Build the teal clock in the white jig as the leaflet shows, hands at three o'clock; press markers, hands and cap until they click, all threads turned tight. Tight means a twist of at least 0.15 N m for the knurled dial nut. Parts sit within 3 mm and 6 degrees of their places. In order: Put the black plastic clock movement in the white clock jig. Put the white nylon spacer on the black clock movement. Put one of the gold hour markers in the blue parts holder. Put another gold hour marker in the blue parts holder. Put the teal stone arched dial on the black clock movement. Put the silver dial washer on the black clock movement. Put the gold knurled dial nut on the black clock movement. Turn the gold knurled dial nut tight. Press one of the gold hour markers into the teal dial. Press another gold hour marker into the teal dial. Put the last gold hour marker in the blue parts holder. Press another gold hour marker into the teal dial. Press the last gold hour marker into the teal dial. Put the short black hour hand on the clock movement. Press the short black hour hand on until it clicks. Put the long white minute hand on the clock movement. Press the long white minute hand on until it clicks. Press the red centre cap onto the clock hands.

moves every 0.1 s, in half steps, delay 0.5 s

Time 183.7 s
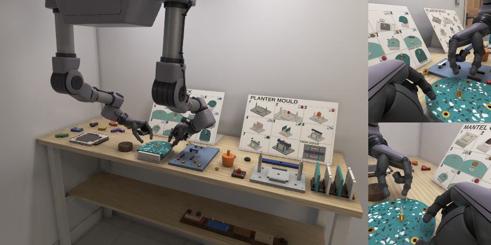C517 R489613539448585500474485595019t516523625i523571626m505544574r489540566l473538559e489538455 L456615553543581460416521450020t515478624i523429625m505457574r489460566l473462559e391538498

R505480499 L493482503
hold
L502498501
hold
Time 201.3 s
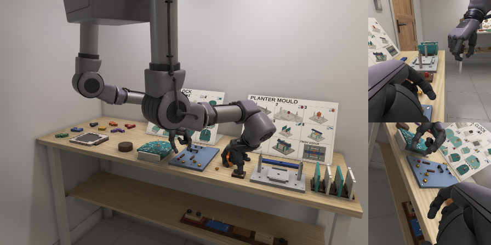C517 R547609453498600502474497596021t515522608i523571610m505543574r489540566l473538559e488539397 L505607498514581443402520505021t515478624i523429625m505457574r489460566l473462559e418538486

B500491473
B500494483
B500497492
hold
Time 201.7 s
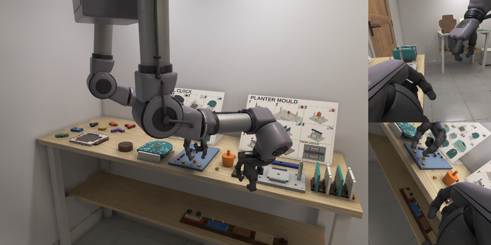C517 R551609431499600502489498599021t515522608i523571610m505543574r489540566l473538559e484539385 L517607482505581441404520520021t515478624i523429625m505457574r489460566l473462559e429538484

hold
hold
hold
L497500512502494501500
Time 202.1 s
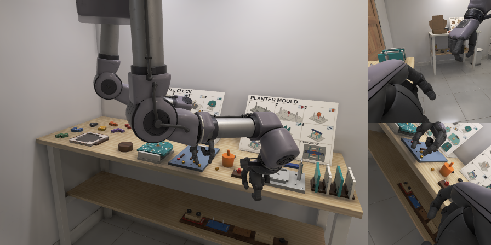C517 R552609422499600502495498600021t515522608i523571610m505543574r489540566l473538559e482539381 L521607475502581441406521526021t515478624i523429625m505457574r489460566l473462559e433538482

L495502527504486505500
L492504544508478507500
L492506556509474508500
L490506564508470510500
L489506568510466511500
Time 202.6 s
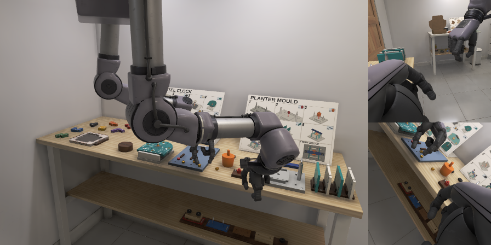C517 R552609422499600502495498600021t515522608i523571610m505543574r489540566l473538559e482539381 L521607476502581441405521525021t515478624i523429625m505457574r489460566l473462559e432538483

L487506569511466509500
L489506568511466509500
L489508568512466512500
L491506569512464512500
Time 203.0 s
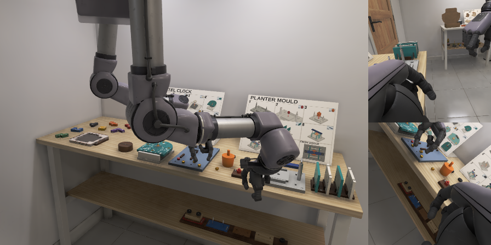C517 R552609422499600502495498600021t515522608i523571610m505543574r489540566l473538559e482539381 L520608486507584446402514510021t515478624i523429625m505457574r489460566l473462559e427537486

L490506567513466510500
L490508567513466510500
L489508568510466511500
L491506569510466511500
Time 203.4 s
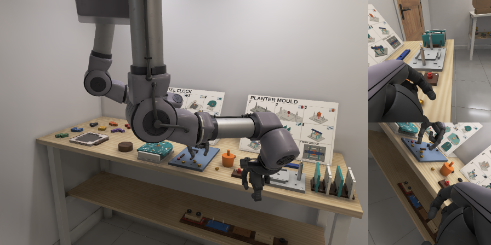C517 R552609422499600502495498600021t515522608i523571610m505543574r489540566l473538559e482539381 L517610501513588455401507486021t515478624i523429625m505457574r489460566l473462559e421535488

L492506568513466510500
L490508567513466510500
L490508567512466512500
L491508569512464512500
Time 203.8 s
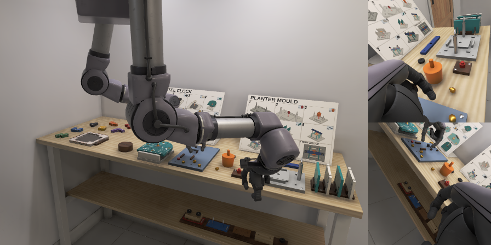C517 R552609422499600502495498600021t515522608i523571610m505543574r489540566l473538559e482539381 L515611516516592465408501461021t515478624i523429625m505457574r489460566l473462559e420535489

L494508569512464512500
L491508569512466512500
L491508569512466512500
L491508569513466513500
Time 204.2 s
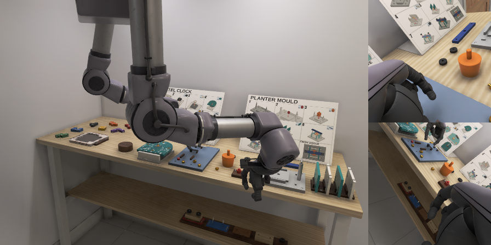C517 R552609422499600502495498600021t515522608i523571610m505543574r489540566l473538559e482539381 L513613531516596476420498440021t515478624i523429625m505457574r489460566l473462559e422535491

L493508566512466512500
L492510568512466512500
L493512566512468512500
L494514560511470509500
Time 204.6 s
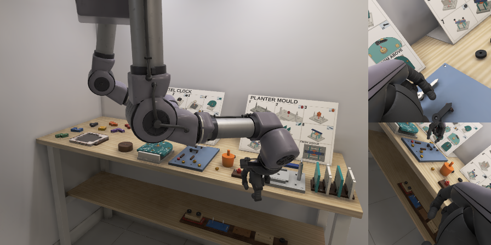C517 R552609422499600502495498600021t515522608i523571610m505543574r489540566l473538559e482539381 L511614547513598487438498422021t515478624i523429625m505457574r489460566l473462559e426536494

L494518545508476507500
L495522532506484506500
L498516515504492505500
hold
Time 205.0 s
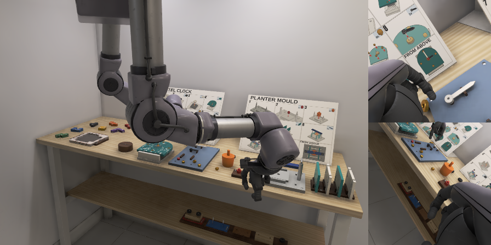C517 R552609422499600502495498600021t515522608i523571610m505543574r489540566l473538559e482539381 L509616562507600497459500409021t515478624i523429625m505457574r489460566l473462559e435536500

hold
hold
L499510502
L499520502
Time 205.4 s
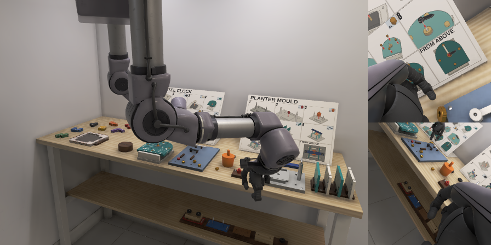C517 R552609422499600502495498600021t515522608i523571610m505543574r489540566l473538559e482539381 L508620571502600503474503404021t515478624i523429625m505457574r489460566l473462559e442536503

L500520500
L501518498
L498516499
L500512500
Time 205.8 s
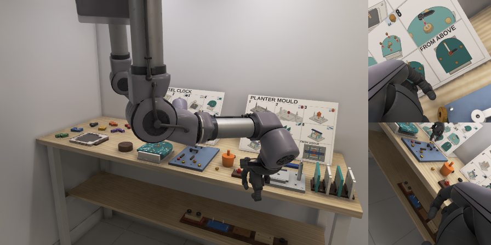C517 R552609422499600502495498600021t515522608i523571610m505543574r489540566l473538559e482539381 L508621571501600503474504403021t515478624i523429625m505457574r489460566l473462559e442536503

L500506500
hold
hold
Lt500498500i500501500
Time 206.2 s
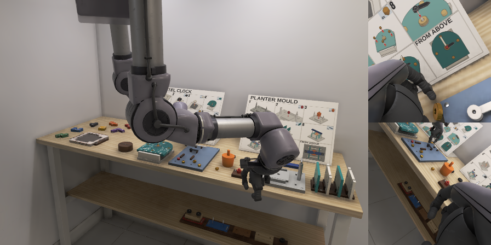C517 R552609422499600502495498600021t515522608i523571610m505543574r489540566l473538559e482539381 L508625571501600503474504404021t515478624i523429625m505457574r489460566l473462559e445536503

Lt500495500i500505500
Lt500495500
Lt500495500i500505500
Lt500496500i500505500
Lt500496500i500505500
Lt500499500i500501500
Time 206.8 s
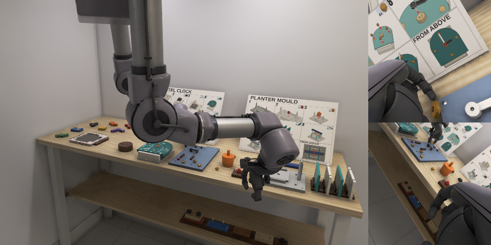C517 R552609422499600502495498600021t515522608i523571610m505543574r489540566l473538559e482539381 L508626571501600503474504404020t515477624i523429625m505457574r489460566l473462559e446536503

Lt501496499i500504499
Lt501492498i499508497m500500497r500500497l500500498
hold
Lt501491498i499509498m500500497r500500497l500500497
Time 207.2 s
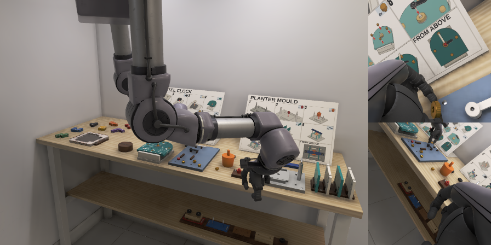C517 R552609422499600502495498600021t515522608i523571610m505543574r489540566l473538559e482539381 L508626571501600503474504404012t515472624i522435626m505457574r489460566l473462559e446536503

Lm500500497r500500497
Lm500500497l500500498
Lm500500497r500500497l500500498
hold
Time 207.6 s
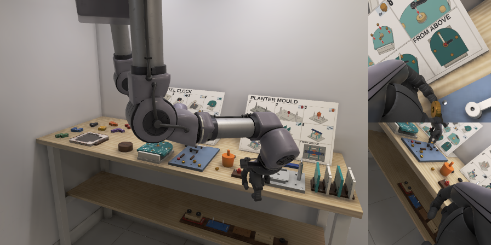C517 R552609422499600502495498600021t515522608i523571610m505543574r489540566l473538559e482539381 L508626571501600503474504404010t515471624i522437625m505457572r489460564l473462558e446536503

Lm500500497r500499497l500499498
L500494500
L500486500m500500497r500499498l500499498
L501478503
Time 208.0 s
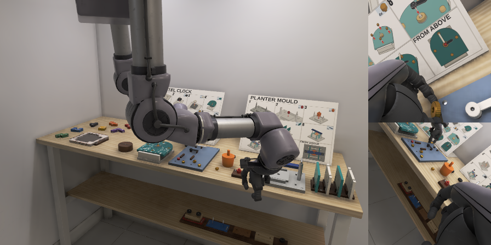C517 R552609422499600502495498600021t515522608i523571610m505543574r489540566l473538559e482539381 L508626571501600503474504404010t514471624i522437626m505456568r489460560l473462555e446536503

L500474500m500499498r500499498l500499498
L487470490502502504500
L476464478507504511500
L462464463511506521500
L450468451515508525500
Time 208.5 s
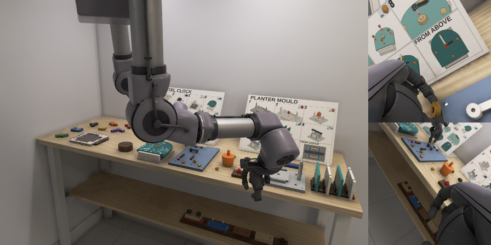C517 R552609422499600502495498600021t515522608i523571610m505543574r489540566l473538559e482539381 L508624571501600503474504404010t514471624i522437626m505456565r488459557l473461553e444536503

L441472446517510529500
L440472445519510530500
L441470446519510530500
L440472445519510530500
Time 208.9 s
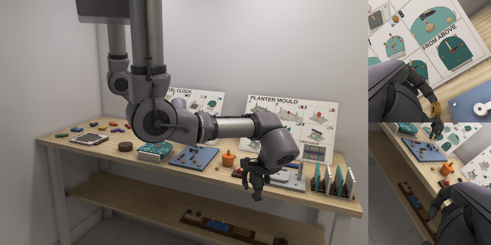C517 R552609422499600502495498600021t515522608i523571610m505543574r489540566l473538559e482539381 L504617568496600507472506404010t514471624i522437626m505455563r488458556l472460551e436537499

L440474445519510530500
L441474446517510529500
L449484453515508525500
L458498461513506522500
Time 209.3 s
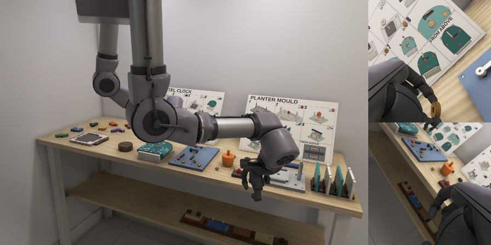C517 R552609422499600502495498600021t515522608i523571610m505543574r489540566l473538559e483539381 L489609556474594523462512408010t514471624i522437626m505455563r488458556l472460551e426536487

L472516474510504515500
L485524486507502509500
L494518494502502504500
hold
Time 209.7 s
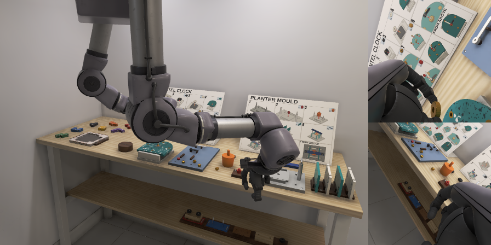C517 R552609422499600502495498600021t515522608i523571610m505543574r489540566l473538559e483539381 L478604546459584535454515412010t514471624i522437626m505455563r488458556l472460551e418534475

Lt503491498i499508497r500499500l500499500
hold
hold
L499506502497500498500
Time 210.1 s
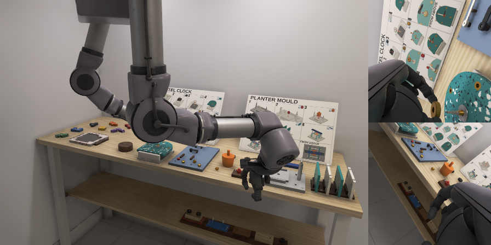C517 R552609422499600502495498600021t515522608i523571610m505543574r489540566l473538559e482539381 L472606542452577542450516415010t514471624i522437626m505455563r488458556l472460551e417533472

L499514502496500495500
L499522502496500495500
L500524500
L500522500
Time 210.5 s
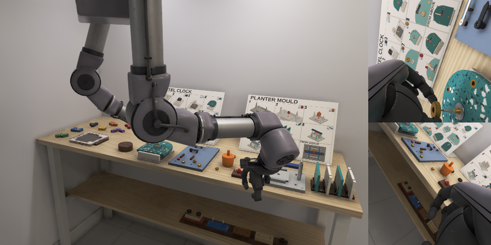C517 R552609422499600502495498600021t515522608i523571610m505543574r489540566l473538559e482539381 L472607541452577542450515415010t515471624i522437625m505455563r488457555l472460551e417533472

L500520500
L500518500
L500514500
hold
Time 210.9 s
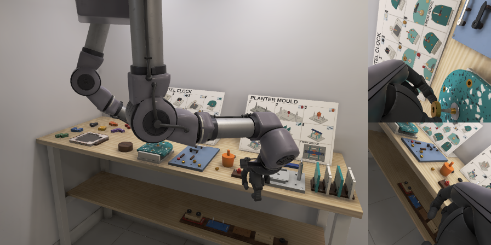C517 R552609422499600502495498600021t515522608i523571610m505543574r489540566l473538559e482539381 L472610542454580540450514414010t515471624i522437625m505455563r488457556l472459551e418534473

hold
hold
L501502498500500504500
L501504498499500506500
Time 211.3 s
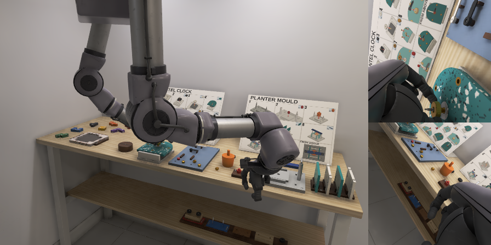C517 R552609422499600502495498600021t515522608i523571610m505543574r489540566l473538559e482539381 L472615542454580540450514414010t515471624i522437625m505455563r488457556l472459551e420534474

hold
L500502500
hold
hold
Lt501493498i499506498
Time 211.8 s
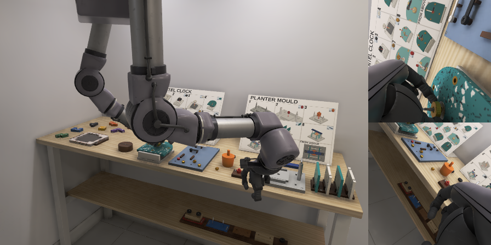C517 R552609422499600502495498600021t515522608i523571610m505543574r489540566l473538559e482539381 L472615541453579539450513414010t515471624i522437625m505455563r488457556l472459551e421535474

Lt501498500i500502500
Lt500501500i500499500
hold
Lt500501500i500499500
Lt500501500i500499500
Lt500504500i500497500
Lt501506500i501494500m500501503r500501503l500501502
Lt501507500i500493500m500500506r500503506l501502505
Lm500500506r500503506l501502506
